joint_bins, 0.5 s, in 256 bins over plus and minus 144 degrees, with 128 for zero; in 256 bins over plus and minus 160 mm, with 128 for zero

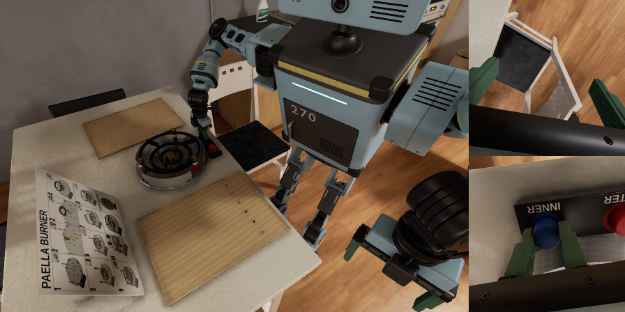R joints 102 109 -124 126 64 -56 33, 198 -497 49, 0 0 -100, 15 99 0, 29. L joints -13 134 31 104 124 -73 33, 466 336 354, 0 0 -100, 0 100 0, 110. Torso joints 457. Base. Camera 762 269 815, -51 -50 -70, -69 72 -1

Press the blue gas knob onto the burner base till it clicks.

128 127 127 127 127 130 129 0 128 128 128 128 128 128 128 255 128 128 128 128
